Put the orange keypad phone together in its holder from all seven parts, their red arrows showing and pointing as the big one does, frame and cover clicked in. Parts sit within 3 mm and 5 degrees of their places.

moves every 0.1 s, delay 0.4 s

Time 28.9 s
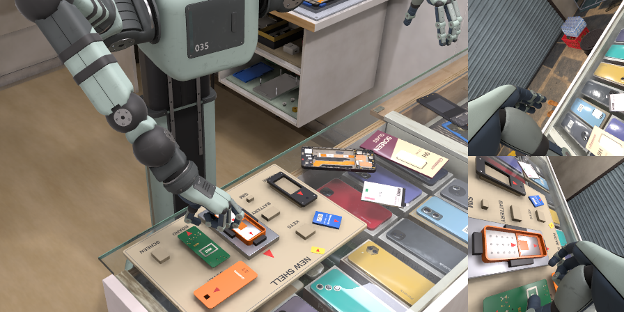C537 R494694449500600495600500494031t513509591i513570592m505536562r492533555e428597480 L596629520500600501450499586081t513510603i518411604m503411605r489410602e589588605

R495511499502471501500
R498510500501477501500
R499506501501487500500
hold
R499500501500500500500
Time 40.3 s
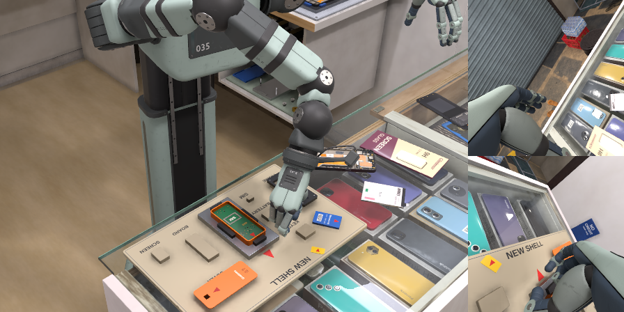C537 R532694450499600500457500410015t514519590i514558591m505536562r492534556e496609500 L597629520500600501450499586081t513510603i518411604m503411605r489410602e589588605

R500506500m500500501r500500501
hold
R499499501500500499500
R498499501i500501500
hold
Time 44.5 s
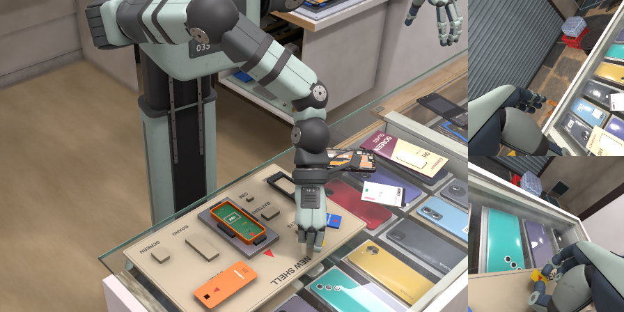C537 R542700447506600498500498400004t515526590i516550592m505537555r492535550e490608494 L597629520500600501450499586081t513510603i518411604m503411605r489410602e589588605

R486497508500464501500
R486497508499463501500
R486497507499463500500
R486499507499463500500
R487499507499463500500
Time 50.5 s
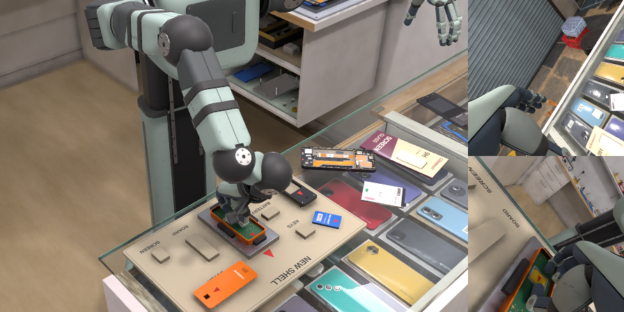C537 R504700464504600505438499578011t515523591i515556592m505537562r492534555e483616484 L597629520500600501450499586081t513510603i518411604m503411605r489410602e589588605

hold
hold
R501495503500509501500t499497500i499503500
R505491506499519501500t499493501i499507500
R511490510499527501500t499490500i499510500
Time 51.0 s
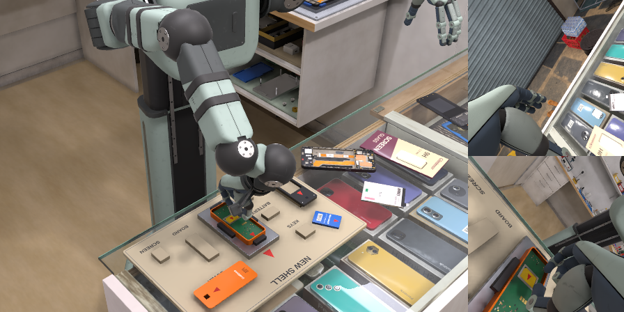C537 R506697465504600505438499579011t515523591i515556591m505537562r492534555e483614485 L597629520500600501450499586081t513510603i518411604m503411605r489410602e589588605

R516492515499530501500t497489501i499511500
R521494520499532501500t499491501i499509501
R525497522499533501500
R527498523500533501500e493488502
R527499522500532501500
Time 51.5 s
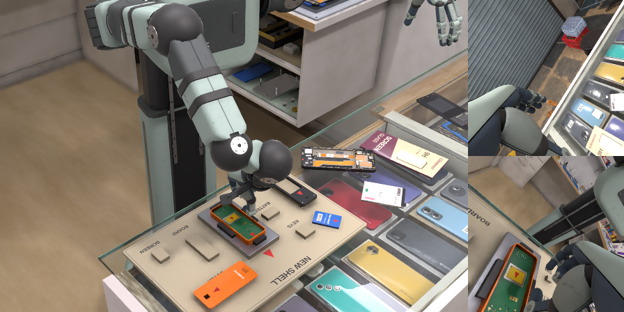C537 R510694469503600502469499595024t513514591i513565591m505537562r492534555e478610483 L597629520500600501450499586081t513510603i518411604m503411605r489410602e589588605

R526500522500532501500
R525502521500532501500
R522504519500533501500
R517507515500532501500
R511511510500527501500
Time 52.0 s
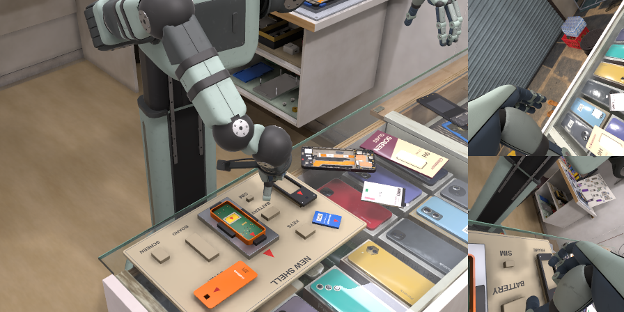C537 R525694480502600500528500596033t513508592i513570592m505537562r492534555e475602486 L597629520500600501450499586081t513510603i518411604m503411605r489410602e589588605

R506513506501521500500
R502508503500512500500
hold
hold
R499500501
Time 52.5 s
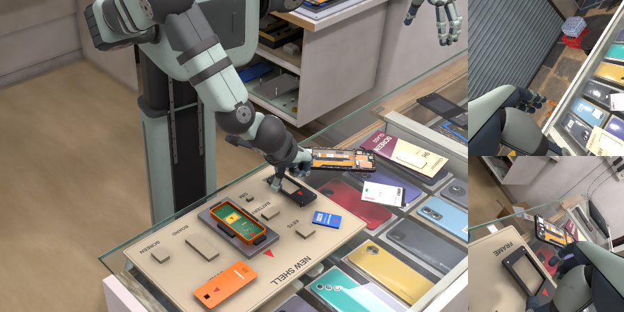C537 R533698487500600500572500570033t513508592i513570592m505537562r492534555e476599488 L597629520500600501450499586081t513510603i518411604m503411605r489410602e589588605

hold
R501500501499500499500
R502502501498499499500
R501505501
R499507500
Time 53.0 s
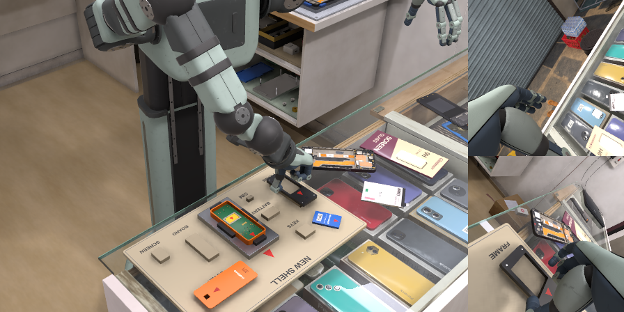C537 R534699487500600500574500567033t513508592i513570592m505537562r492534555e476599488 L597629520500600501450499586081t513510603i518411604m503411605r489410602e589588605

R499507500
R499505500
R499502500
R498501500
Rt500502499i500498499
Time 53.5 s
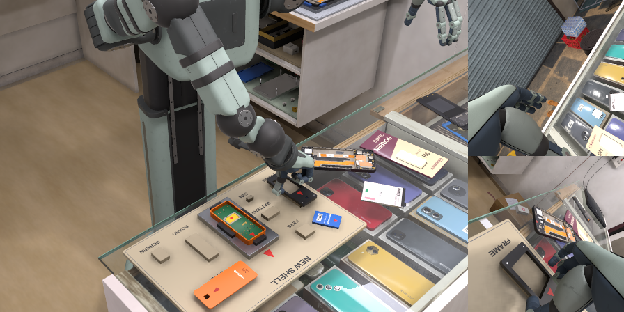C537 R534702487501600498573501568033t513508592i513570592m505537562r492534555e477601488 L597629520500600501450499586081t513510603i518411604m503411605r489410602e589588605

R499500501t500505498i500495499
hold
Ri500496500
Rt501504500i501495500
Ri500499500
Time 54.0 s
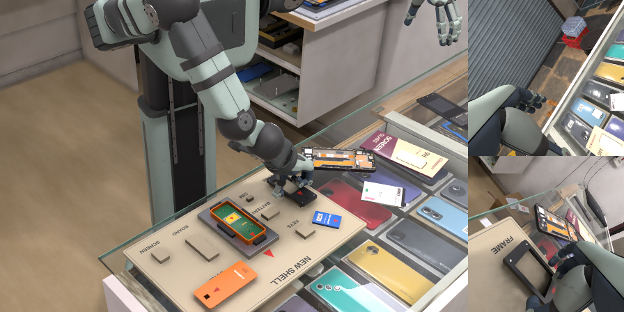C537 R534703487501600498573501568030t513510591i513569592m505537562r492534555e478601488 L597629520500600501450499586081t513510603i518411604m503411605r489410602e589588605

Rt500502500i500498499
Rt500503500i500496499m500500497r500500497
hold
R498497500t500504499
R498494500m500500497r500500498
R499491500r500500498
R499489501m500500497r500500498
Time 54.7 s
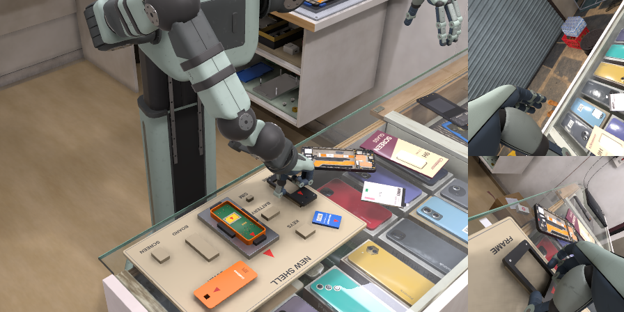C537 R535703487501600498573501568024t513514591i513565591m505537561r492534554e478601488 L597629520500600501450499586081t513510603i518411604m503411605r489410602e589588605

Rm500500497r500500498
R498497501
hold
Rr500501499
R498498500
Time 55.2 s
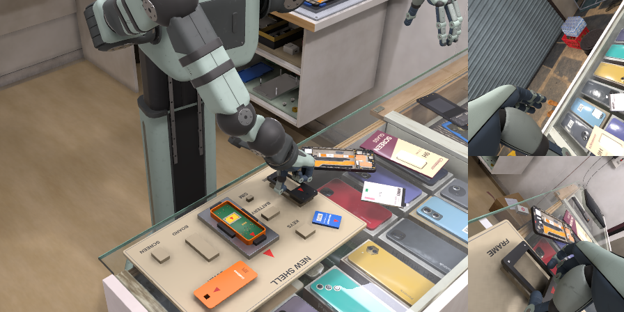C537 R535699487501600498573501568024t513514591i513565592m505537557r492534551e477599489 L597629520500600501450499586081t513510603i518411604m503411605r489410602e589588605

R495494497
R491489493499500500500
R483489485
R475491478499500500500
R469495472499500501500
R466498468498500501500
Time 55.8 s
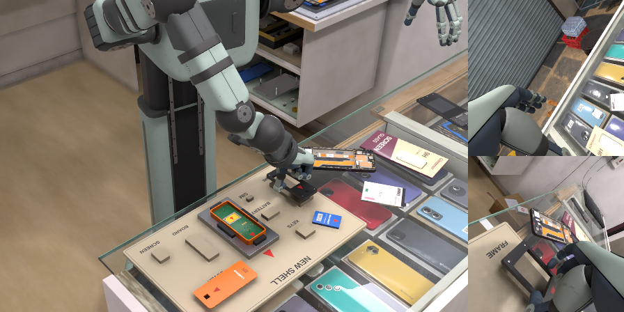C537 R534698486501600498573501568024t513514591i513565592m505537555r492535549e475597489 L597629520500600501450499586081t513510603i518411604m503411605r489410602e589588605

R464500466
R464500468499500500500
R469501473499500500500
R475502478498500501500
R483502485
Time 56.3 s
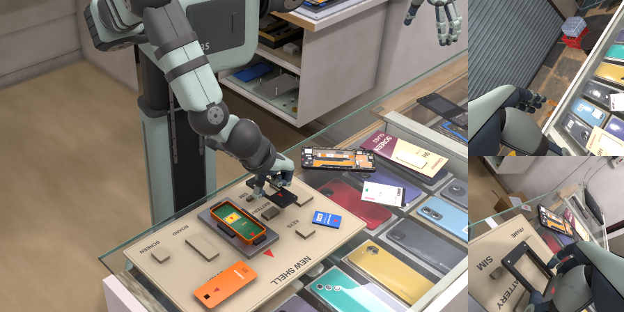C537 R519695472499600495573504568024t513514591i513565592m505537555r492535549e465595485 L597629520500600501450499586081t513510603i518411604m503411605r489410602e589588605

R490502491
R495502497
hold
R499499501
hold
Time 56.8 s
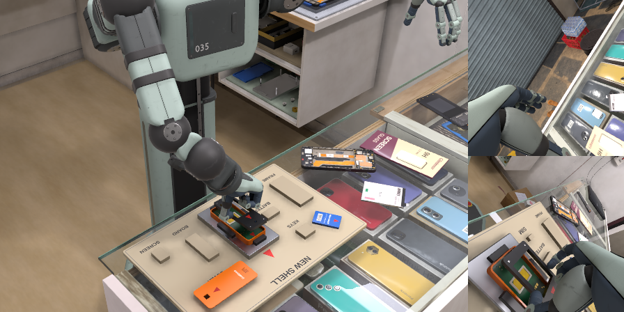C537 R506696460499600493573505568024t513514591i513565592m505537555r492535549e459597481 L597629520500600501450499586081t513510603i518411604m503411605r489410602e589588605

hold
hold
R500499501
hold
R500499501
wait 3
R499502501498499500500
R500503501497499500500
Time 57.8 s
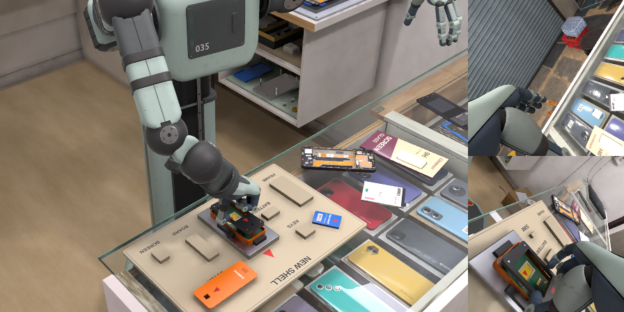C537 R506696460498600493573506568024t513514591i513565592m505537555r492535549e459597481 L597629520500600501450499586081t513510603i518411604m503411605r489410602e589588605

R500503501
R500502501
R499502502
R499501502500500499500
R499500501503500496500
R498500500505500494500
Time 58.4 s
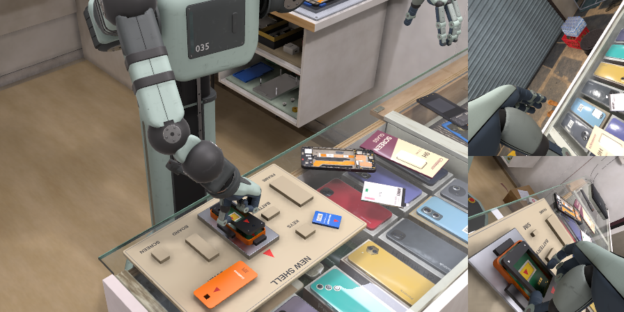C537 R506697460498600491573508568024t513514591i513565592m505537555r492535549e461597482 L597629520500600501450499586081t513510603i518411604m503411605r489410602e589588605

R497501500505499496500
R497502500504500500500
R499502501504500503500
R500503501505500505500t500503499r500500499
R500502500t500501500i500499500r500500499
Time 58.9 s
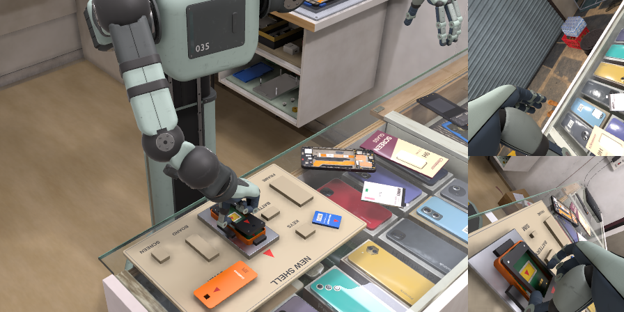C537 R506698460504600496573500569024t513514591i513565592m505537555r492535549e458600479 L597629520500600501450499586081t513510603i518411604m503411605r489410602e589588605

Rt500499500i500501500r500500501
Rr500500501
R498499501500500500500t500498500i500502500
Rt499497501i500504500m500500503r500499503
Rt500497500m500500505r500499504
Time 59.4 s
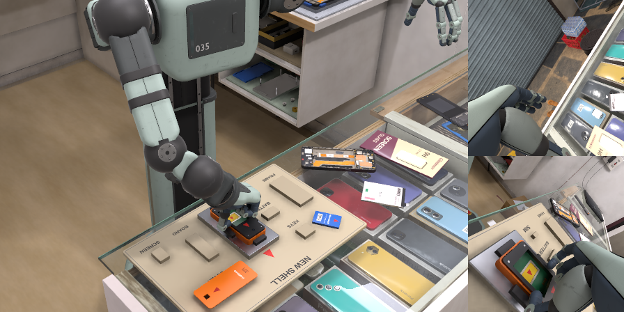C537 R506699460499600502573499569024t513514591i513565592m505537555r492535548e458603477 L597629520500600501450499586081t513510603i518411604m503411605r489410602e589588605

Rm500500505r500499504
Rm500500505r500500504
R500497501
R500495501r500500502
R499494502498500499500
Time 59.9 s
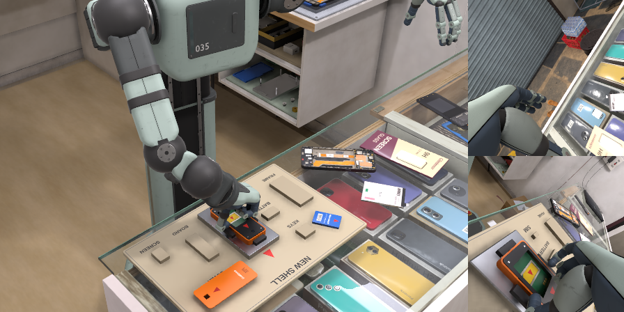C537 R506699460499600502573499569029t513511591i513569592m505537559r492534553e458603477 L597629520500600501450499586081t513510603i518411604m503411605r489410602e589588605

R498495502496501499500
R499496501
hold
hold
Rt500502500i500499500
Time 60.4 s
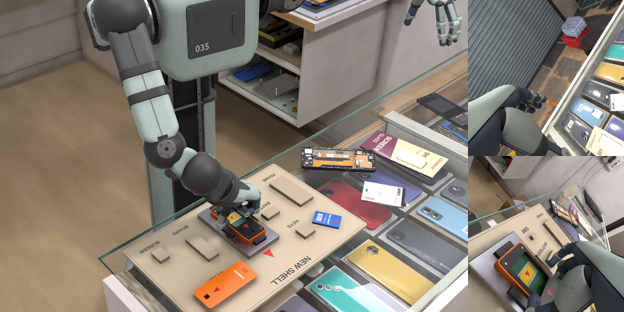C537 R506697460500600499573501568030t513510591i513569592m505537562r492534555e458601479 L597629520500600501450499586081t513510603i518411604m503411605r489410602e589588605

Rt500505500i500496500
Ri500492500
R499499501499500499500t500505500i500495500
Rt501503500i501495500
Ri501496500
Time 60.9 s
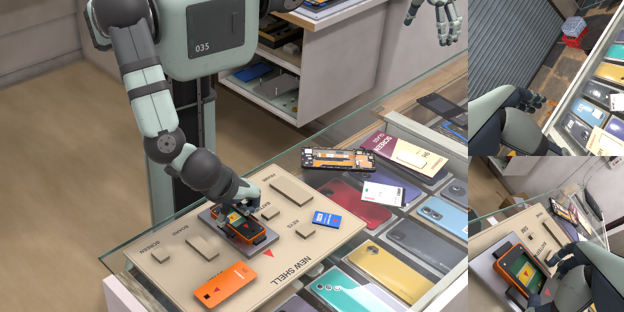C537 R506697460500600499573501568028t513512591i513568592m505537562r492534555e458600479 L597629520500600501450499586081t513510603i518411604m503411605r489410602e589588605

hold
Rt500501500
Rt500502500
Rt500500499i500498499
Rt500503499i500496498m500500498r500500498
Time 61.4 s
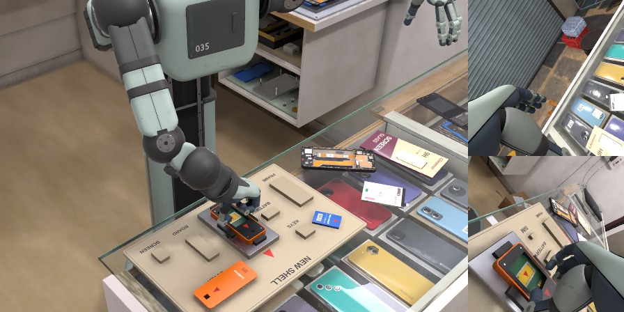C537 R506697460500600498573501568019t514517591i514560592m505537562r492534555e458600479 L597629520500600501450499586081t513510603i518411604m503411605r489410602e589588605

Rt500501500i499500500m500500501r500499500
Rm500500501r500500501
Rr500500501
Ri500501500
R499500501
R498504501
R497508502
R498509501
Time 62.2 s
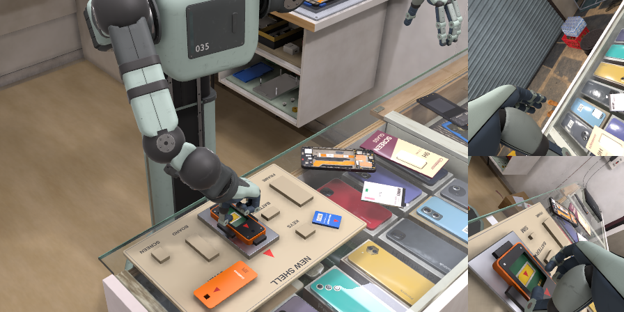C537 R506697460500600498573501568016t514519591i514559592m505537563r492534556e458600479 L597629520500600501450499586081t513510603i518411604m503411605r489410602e589588605

R499508501
R499508501
R498511501
R498512501
R498513500t500500501i499501502
